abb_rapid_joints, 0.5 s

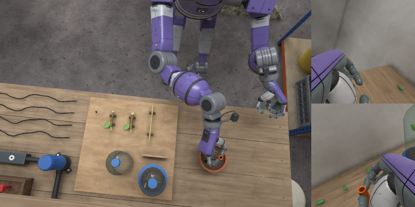R joints 94 -2 -44 70 8 -71 101, 734 83 1015, 46 61 -65, 79 -61 -1, 4, tips 18 33 106, 19 58 108, 6 45 63, -10 43 56. L joints 58 21 -8 135 -6 -103 94, 557 248 1031, 77 -28 -57, -35 -94 0, 11, tips 17 -29 107, 17 -65 108, 6 -44 74, -10 -40 66. Torso joints 370. Base. Camera 772 -166 1859, -26 -1 -97, -10 100 1
T_ROB_R: MoveAbsJ [94.4,-1.6,-43.8,70.4,7.9,-70.7,100.6], vmax, fine, tool0;
T_ROB_R: g_MoveTo 3.7;
T_ROB_R: Set_thumb [17.9,33.0,106.3];
T_ROB_R: Set_index [19.3,58.4,108.2];
T_ROB_R: Set_middle [6.2,45.1,62.7];
T_ROB_R: Set_ring [-9.9,43.3,55.5];
T_ROB_L: MoveAbsJ [58.1,21.1,-7.5,134.6,-6.0,-103.4,94.1], vmax, fine, tool0;
T_ROB_L: g_MoveTo 10.9;
T_ROB_L: Set_thumb [17.4,-28.5,106.5];
T_ROB_L: Set_index [17.5,-65.2,107.7];
T_ROB_L: Set_middle [6.2,-43.7,74.3];
T_ROB_L: Set_ring [-10.1,-40.0,66.1];
Set_torso [370.3];
Set_base [0.0,0.0,0.0];

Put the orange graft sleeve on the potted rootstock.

T_ROB_R: MoveAbsJ [92.0,-0.9,-44.3,71.2,6.5,-68.3,101.0], vmax, fine, tool0;
T_ROB_R: g_MoveTo 0.0;
T_ROB_R: Set_thumb [18.1,37.8,103.9];
T_ROB_R: Set_index [20.2,50.7,104.1];
T_ROB_R: Set_middle [6.2,45.1,62.6];
T_ROB_R: Set_ring [-9.8,43.4,55.5];
T_ROB_L: g_MoveTo 11.3;
T_ROB_L: Set_thumb [16.7,-28.0,106.3];
T_ROB_L: Set_index [17.3,-65.3,107.7];
T_ROB_L: Set_middle [5.9,-43.8,74.7];
T_ROB_L: Set_ring [-10.1,-40.0,66.8];
Set_base [-0.1,-0.2,0.0];
